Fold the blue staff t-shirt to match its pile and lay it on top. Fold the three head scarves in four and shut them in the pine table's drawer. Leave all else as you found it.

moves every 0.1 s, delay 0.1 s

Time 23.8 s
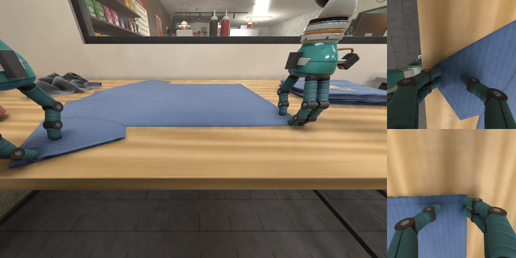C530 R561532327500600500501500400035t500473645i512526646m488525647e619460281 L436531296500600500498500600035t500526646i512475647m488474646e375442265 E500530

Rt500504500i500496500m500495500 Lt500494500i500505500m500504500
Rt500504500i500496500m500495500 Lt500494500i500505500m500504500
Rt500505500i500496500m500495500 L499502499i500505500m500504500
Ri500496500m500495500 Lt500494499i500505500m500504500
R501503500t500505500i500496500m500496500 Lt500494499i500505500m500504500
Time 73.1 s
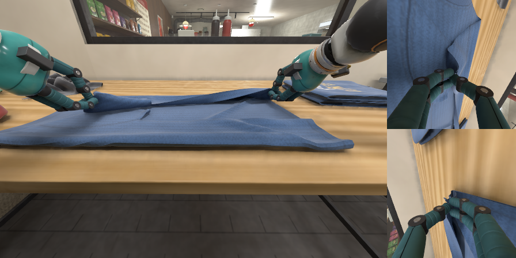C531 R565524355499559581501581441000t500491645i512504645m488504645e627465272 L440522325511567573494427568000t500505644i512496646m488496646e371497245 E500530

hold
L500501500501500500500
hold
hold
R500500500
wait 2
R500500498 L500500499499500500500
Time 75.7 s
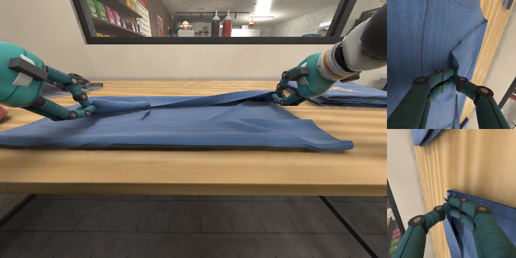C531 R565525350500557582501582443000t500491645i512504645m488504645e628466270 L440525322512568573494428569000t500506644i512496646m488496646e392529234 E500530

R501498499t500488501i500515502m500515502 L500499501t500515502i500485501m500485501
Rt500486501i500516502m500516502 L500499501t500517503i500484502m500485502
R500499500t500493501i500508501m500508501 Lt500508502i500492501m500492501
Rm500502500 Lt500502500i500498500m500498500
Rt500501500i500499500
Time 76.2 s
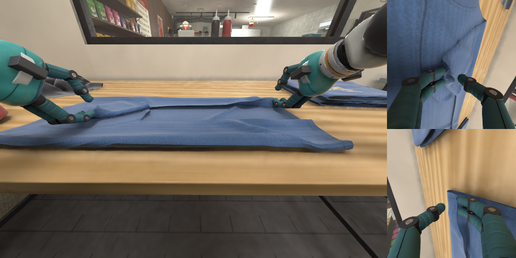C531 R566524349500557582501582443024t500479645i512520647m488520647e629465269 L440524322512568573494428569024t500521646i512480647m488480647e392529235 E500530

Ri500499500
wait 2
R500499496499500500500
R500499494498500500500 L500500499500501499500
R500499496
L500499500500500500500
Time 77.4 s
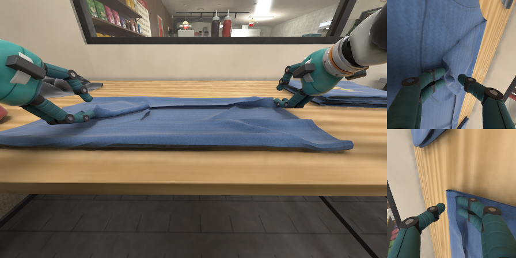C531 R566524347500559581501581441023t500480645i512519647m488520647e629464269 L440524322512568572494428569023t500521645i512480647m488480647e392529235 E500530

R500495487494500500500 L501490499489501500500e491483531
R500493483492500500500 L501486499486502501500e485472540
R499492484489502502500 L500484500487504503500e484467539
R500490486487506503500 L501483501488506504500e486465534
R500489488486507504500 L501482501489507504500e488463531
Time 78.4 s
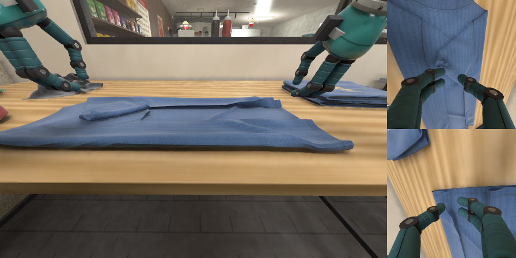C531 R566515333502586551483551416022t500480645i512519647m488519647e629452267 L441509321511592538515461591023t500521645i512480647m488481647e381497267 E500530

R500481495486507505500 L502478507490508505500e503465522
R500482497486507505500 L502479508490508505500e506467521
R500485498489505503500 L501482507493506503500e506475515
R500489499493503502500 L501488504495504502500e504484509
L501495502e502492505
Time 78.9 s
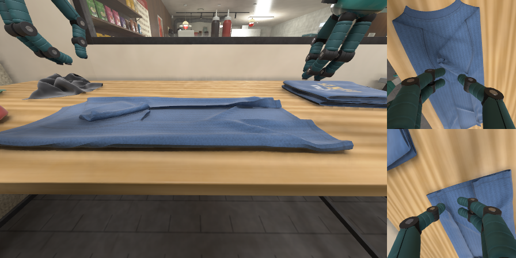C531 R566506330500596529468527409022t500480645i512519647m488519647e627447269 L441498325507598520531479593023t500521645i512480647m488481647e383480278 E500530

R500498500499501500500 L500498501
L500500500
hold
hold
B501497500
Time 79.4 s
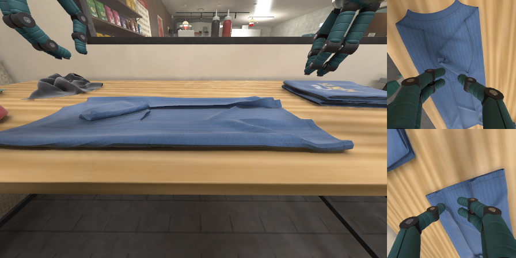C531 R566504330499597526466524409022t500480645i512519647m488519647e626447270 L441496325506598517532482593023t500521645i512480647m488481647e384477279 E500530

B502491500
B503485500
B504480500
B506475499
B507471499
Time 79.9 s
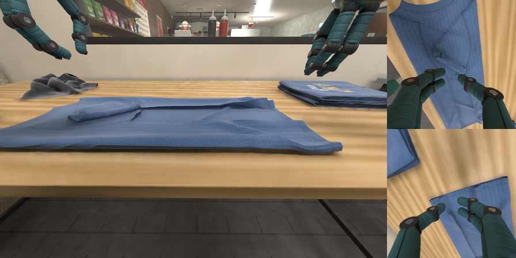C530 R566504330499597526466524409022t500480645i512519647m488519647e625447270 L441496325506598517532481593023t500521645i512480647m488481647e383477279 E500530

B507468500
B507467500
B508466500
B508466499
B507467499
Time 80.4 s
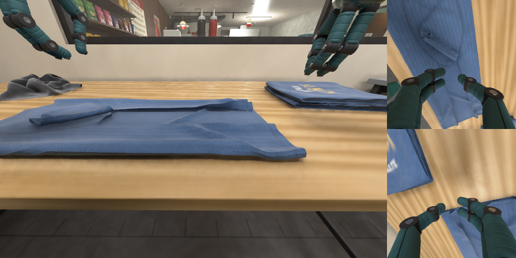C530 R566504330499597526466524409022t500480645i512519647m488519647e625447270 L441496325506598517532481593023t500521645i512480647m488481647e382477279 E500530

B507470500
B506473500
B505478500
B504483500
B503488500
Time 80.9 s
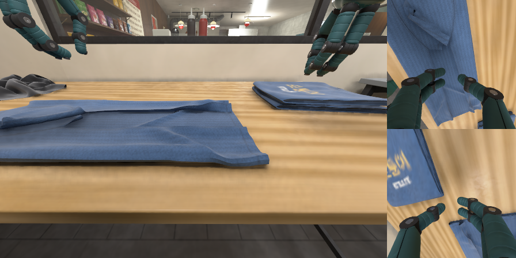C531 R566504330499597526466524409022t500480645i512519647m488519647e625447270 L441496325506598517532482593023t500521645i512480647m488481647e383477279 E500530

B501494500
hold
hold
hold
hold
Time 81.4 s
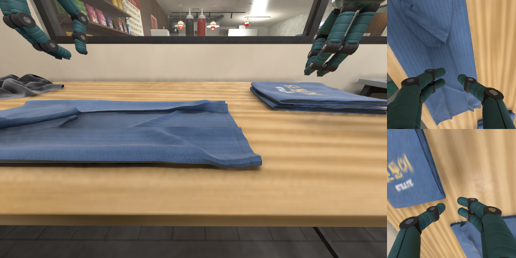C530 R566504330499597526466524409022t500480645i512519646m488519647e627447270 L441496325506598517532482593023t500521645i512480647m488481647e384477279 E500530

R500500500t500499500i500501500m500501500 L502500501t500501500i500499500m500499500
R496500496499503500500t500495500i500505500m500505500 L506500503499503501500t500505500i500496500m500495500e502494504
R490501491498506501500 L512500506499506501500e505488508
R484503485496510501500m500503500 L521501512498510502500e512484515
R479504480495514501500 L530502516497514502500t500501500i500498500m500499500e520482521
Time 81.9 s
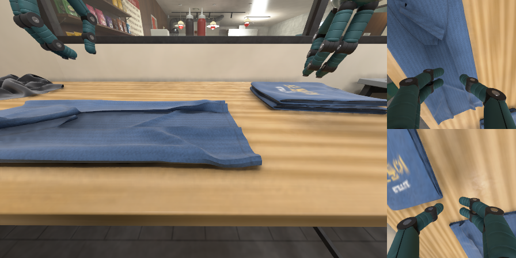C531 R563504327500597524460522411031t500475645i512523647m488523647e626447271 L445496327506599516539483591031t500525645i512477647m488477647e385474281 E500530

R477504479494515502500 L533502517497516502500e524482522
R477505479494516502500 L533503516497516502500e525482521
R477506480494516502500 L533505515497516503500e527482520
R478506481494516502500 L533506514497516503500e528482518
R480506482494516502500 L534505513497516502500e530484517
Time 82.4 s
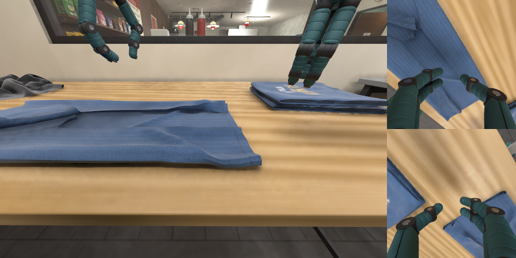C531 R550507315502599512435511425032t500475645i512524647m488524647e619448279 L463499336504600507565492576032t500525645i512476647m488476647e399465293 E500530

R480507483494516502500 L534507512497516502500
R481507485494515502500 L534507511498516502500
R481507486494515502500 L533507510498516502500e533491512
R481508486496516502500 L534509509498516502500e535491511
R482509487498515501500 L535509509499515501500
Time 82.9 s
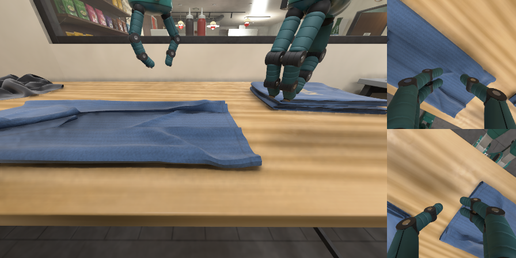C531 R539511306500600501415501447032t500475645i512524647m488524647e612450287 L482502342500600500585499553032t500525645i512476647m488476647e418459302 E500530

R483510487499514500500 L535513508500514500500
R484510488500514500500 L535515507501513500500
R484510489500513500500 L534518506501513500500
R485511490500513500500 L533519506501513499500
R486512491500513500500 L533520505501513499500
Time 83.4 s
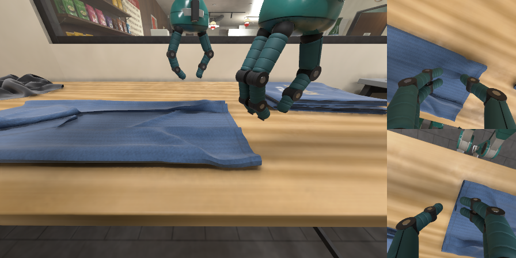C531 R530517299500600500404500472032t500475645i512524647m488524647e605454293 L501511346500600500596501528032t500525645i512476647m488476647e437461306 E500530

R487512492500513501500 L532521504500513500500
R488512493500512501500 L532522503500512500500
R489511494500512500500 L530522502501512500500
R492509496500509500500 L523517502501509500500
R495506498500506500500 L515511501501506499500
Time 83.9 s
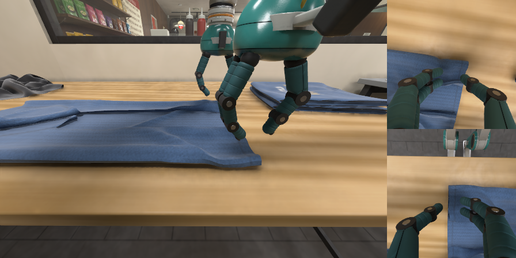C531 R523523295500600500400500495032t500475645i512524647m488524647e598458297 L518522348499600500600501505032t500525645i512476647m488476647e457466305 E500530

R497503499 L507506500
R499501499
L500500500500500500500
hold
hold
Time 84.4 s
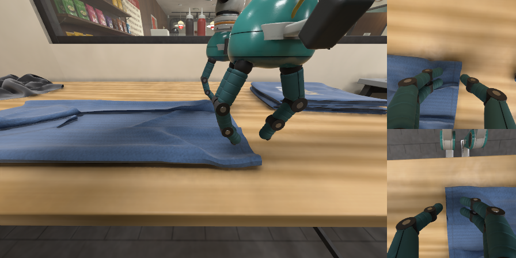C531 R522524295500600500400500499032t500475645i512524647m488524647e597459298 L521524348500600500600500501032t500525645i512476647m488476647e461467304 E500530

R499501500 L499501500
R497503500 L499503500
R496505500 L499505499
R496505499 L499506498
R495506499 L498506498
R495506499501500500500e494500503 L498506498
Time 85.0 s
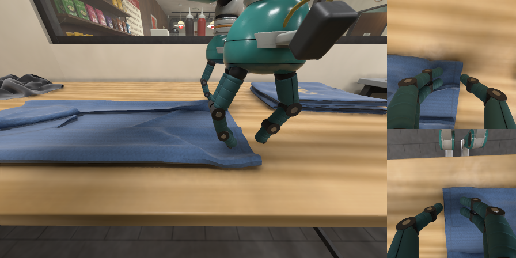C531 R520526295500600500400500498032t500475645i512524647m488524647e595461299 L521526348500600500600500501032t500525645i512476647m488476647e460468304 E500530

R495506499 L498506498
R495506499 L498506498
R496505499 L499505499
R497503499 L499504499
hold
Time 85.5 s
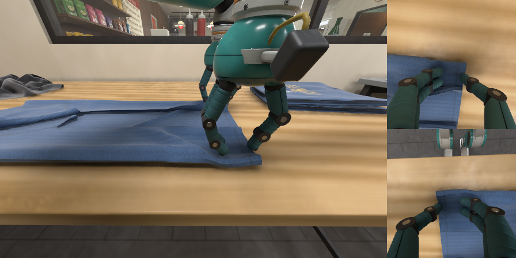C531 R518529294500600500400500498032t500475645i512524647m488524647e592462300 L520529347500600500600500501032t500525645i512476647m488476647e458470304 E500530

R500501500 L500500500500499500500
hold
hold
L500500500
R500501500 L500502500
R500502500 L500504500
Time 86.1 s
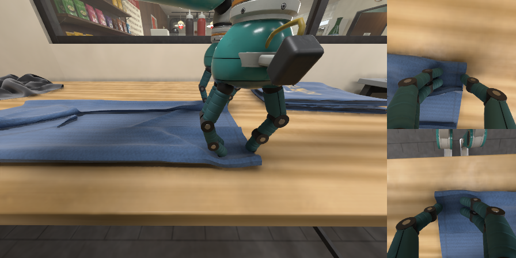C531 R517530294500600500400500498032t500475645i512524647m488524647e592462300 L520530347500600500600500502032t500525645i512476647m488476647e458470304 E500530

R500503500 L500504500
R500503500 L500504500
R500504500 L500504500
R500504500 L500504500
R500503500
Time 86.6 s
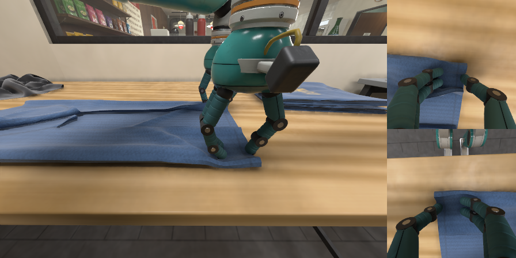C530 R517531294500600501400500498032t500475645i512524647m488524647e592463300 L520531347500600500600500502032t500525645i512477646m488476646e458471304 E500530

R500503501
R500503501m500501500
R500503500t500501500
Li500498501
Lm500499501
Rt500504500i500497500m500497500 Lt500496500i500503500m500503500
Ri500496500m500496500 L499504500t500495500i500504500m500504500
R499503500t500504500 Lt500495500m500505500
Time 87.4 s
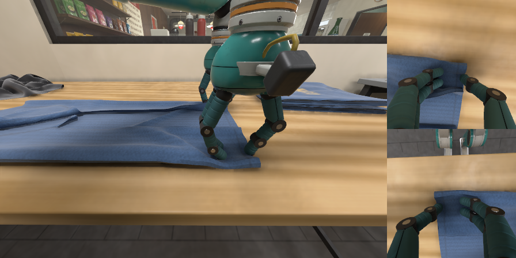C530 R517532294500600501400500498029t500476645i512522646m488523646e591464301 L520531347500600500600500502029t500523645i512478646m488477646e458471304 E500530

R498503500t500504500i500496500m500496500 L498504500t500495500i500504500
R498503500t500504500i500496500m500496500 L498504500t500495500i500504500m500504500
R498503500t500504500m500496500 L498504500t500495500m500504500
R498503500t500504500i500496500m500496500 L498504500t500495500i500503501m500504501
R498503500t500504500m500496500 L498504500t500495500i500503501m500504501
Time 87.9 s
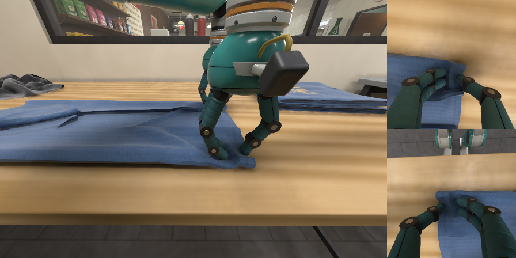C530 R516532294500600501400500499020t500480645i512517646m488517646e590464301 L519531347500600501600500502017t500517646i512482646m488482646e457471304 E500530

R498503500t500504500i500496500m500496500 L498504500t500495500i500504501m500504500
R498503500t500500501m500496500 L498504500t500495500i500505500m500505500
R498503500t500499500i500496500m500496500 L498505500t500494500i500505500m500506500
R498503500m500496501 L498505500t500494500i500505500
R498503500i500496500m500496500 L498504500t500496499i500505500m500506500
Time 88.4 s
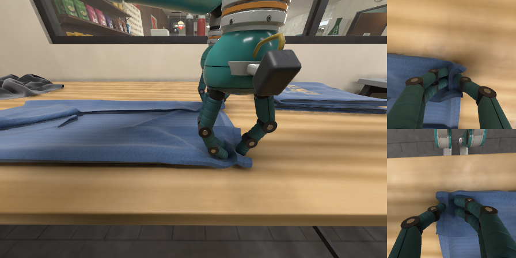C530 R515531294500600501400500499016t500480646i512513646m488513646e589464301 L517531347500600501600500502008t500512646i512487647m488487647e456471305 E500530

Ri500496501m500495500 L498505500t500499499i500505500m500506500
R498503500t500501500m500494500 L498505500i500506500m500507500
R498503500i500496500 L498505500i500501500m500507499
R498503500i500495500m500494500 L498505500t500484493i500509496m500511495
Ri500495500m500494500 Lt500471484i500519490m500519489
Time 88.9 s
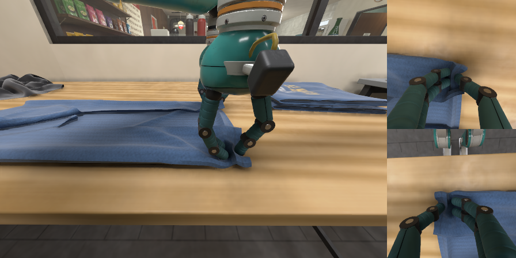C530 R514531294500600501400500499012t500479646i512508647m488507647e588464302 L516531347500600501600500502005t500514647i512490647m488492648e455471305 E500530

Ri500495500m500494500 L499504500t500463476i500526485m500526484
Ri500495500m500495500 Lt500465477i500525486
Rt500509498i500495498m500494497 Li500524487m500525486
Rt500522491i500486492m500485491
Rt500533483i500477486m500477485
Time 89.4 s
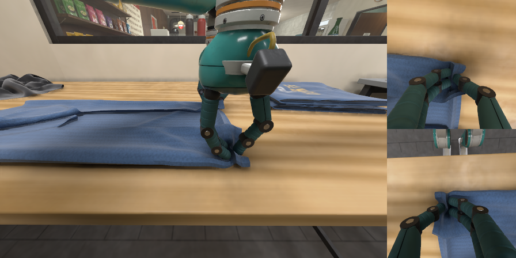C530 R514531294500600501400500499002t500482645i512502646m488501646e588464302 L516531347500600500600500502001t500510646i512492646m488493646e454471305 E500530

Rt500532481i500476485m500476485
Rt500530482i500477486m500477486
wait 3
R499498500 L498499501499500500500
R497492500499500500500 L496493501
R494484500499500499500 L492485501
R490478500499500498500t500529483 L488478500500500499500
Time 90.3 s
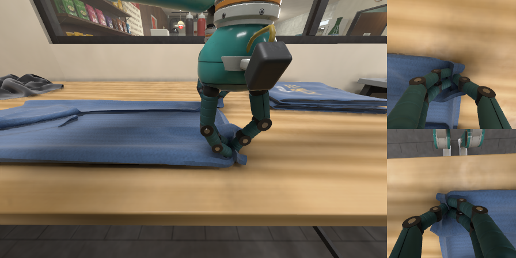C531 R513530294500600500400500499000t500486644i512500645m488498645e587463302 L516529347500600500600500502000t500510646i512492646m488493646e454470305 E500530

R486476500500500498500 L485476500500500497500
R485477500500500497500 L484477501499500497500
R484477500500500497500 L483478501499500497500
R483478500500500497500 L483478500500500497500
R482479501500500497500 L482479500500500497500
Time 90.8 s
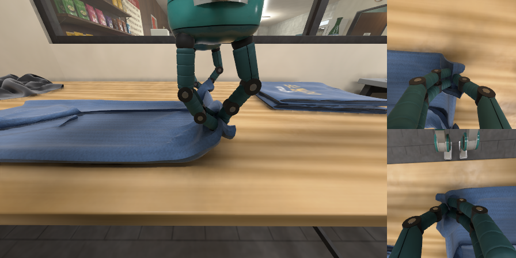C531 R506517294505600500400505499000t500486644i512499645m488498645e578456304 L508517347504600499600496502000t500510646i512492646m488493646e443465306 E500530

R482479501500500497500 L481480501500500498500
R482480500500500497500 L481480501500500498500
R481480500500500497500 L480480500500500497500
R481480501500500498500e476483498 L480480500499500497500
R480481501500500498500e476483497 L480481500499500497500
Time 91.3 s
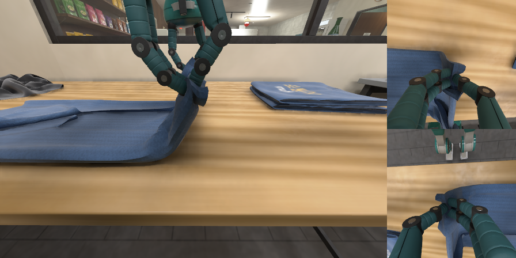C531 R496505294510599500401510499000t500486644i512499645m488498645e564448306 L497505347510600500600490502000t500509645i512492645m488493646e431460305 E500530

R480482500500500497500e475486497 L480482501500500497500
R480482500500500497500e474491497 L479483501500500497500
R479481501501500497500e474488495 L479481501500500497500
R479482501501500497500e475480492 L478481500500500497500
R479484500500500497500e475478490 L477484500500500498500
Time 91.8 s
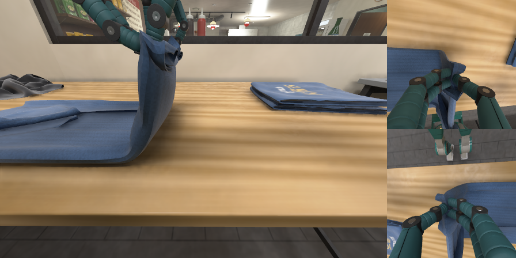C531 R484494294516599500401516499000t500486644i512499645m488498645e547438302 L485494347516599500599484502000t500509645i512492645m488493646e418456302 E500530

R478483500500500498500 L478483500500500498500
R477484500500500498500e475481487 L478483501500500497500
R477486500500500497500e473482485 L477486501499500497500
R477484501500500497500e471487485 L476484500500500497500
R477485501500500498500e474491486 L477484500
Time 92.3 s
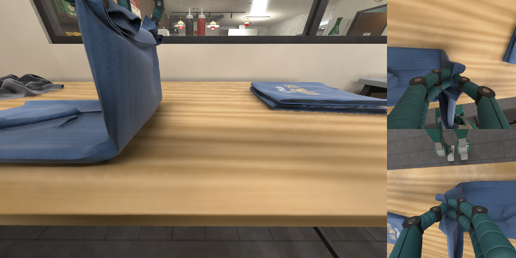C531 R473486294521598500402521499000t500486644i512499645m488497645e535430297 L474486347521598499598479502000t500509645i512492645m488493646e410453299 E500530

R482490501e479495489 L482490500500500499500
R489494500501500499500e487494491 L489494501500500499500
R496497500e493496495 L495498501
R499498500e498497498
hold
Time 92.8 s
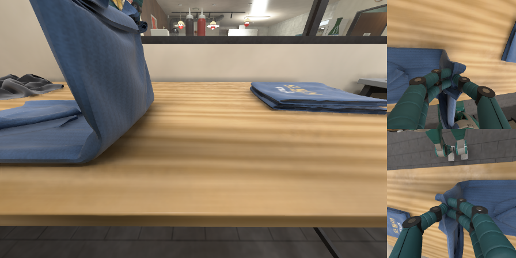C531 R465481294524597500403524499000t500486644i512499645m488497645e526427291 L465481348524597500597476502000t500509645i512492645m488493646e405452296 E500530

hold
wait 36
B500501500
B500504500
B500509500
L499500500500500499500 B500515500
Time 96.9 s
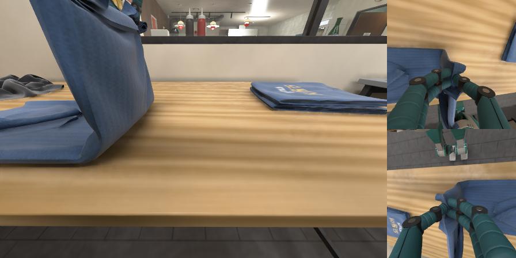C531 R465481294524597500403524499000t500486644i512499645m488497645e526427291 L465481348523597500597477502000t500509645i512492645m488493646e405452296 E500530

B500520500
R498500500499500499500 B500525500
B500528500
R499500500500500500500 B500531500
B500534500
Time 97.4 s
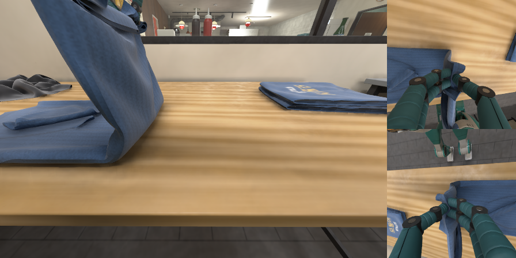C531 R465481294524597500403524499000t500486644i512499645m488497645e525427291 L465481348524597500597476502000t500509645i512492645m488493646e405452296 E500530

B500535499
B500535499
B500534500
B500533500
B500531500
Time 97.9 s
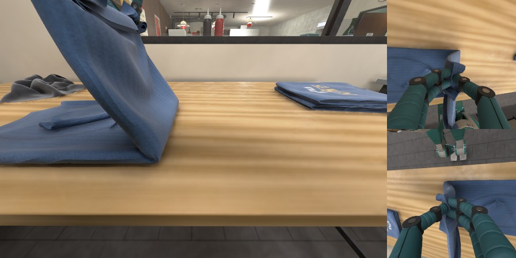C531 R465481294524597500403524499000t500486644i512499645m488497645e526427291 L465481348524597500597476502000t500509645i512492645m488493646e405452296 E500530

B500528500
B500524500
B500519500
B500514500
B500509500
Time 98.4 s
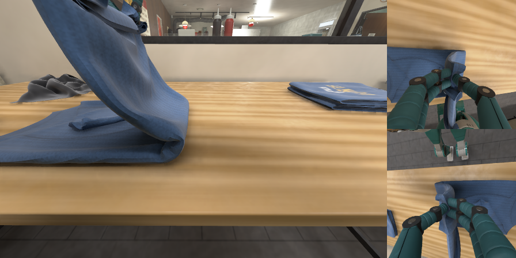C531 R465481294524597500403524499000t500486644i512499645m488497645e526427291 L465481348524597500597476502000t500509645i512492645m488493646e405452296 E500530

hold
hold
hold
hold
B500501500
